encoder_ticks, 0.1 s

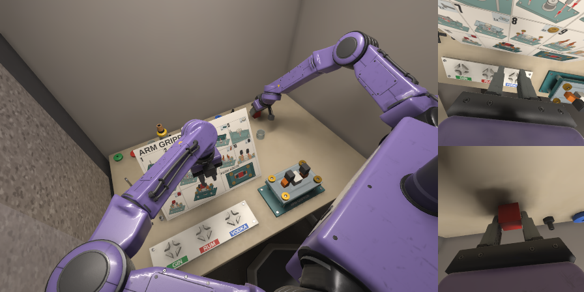R joints 111 29 16 78 87 22 -117, 655 -380 31, 49 -14 -86, 27 96 0, 43. L joints 102 42 77 112 -54 -99 -98, 451 120 172, 0 0 -100, -29 -96 0, 30. Torso joints 828. Base. Camera 147 298 747, 51 -40 -77, -68 -73 -7
3315,2378,2229,2932,3042,2293,718,43,3204,2522,2924,3319,1436,925,929,30,828,0,0,2048

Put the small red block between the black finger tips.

3362,2391,2236,2969,3078,2346,665,33,3205,2523,2924,3321,1436,925,930,30,828,0,0,2048
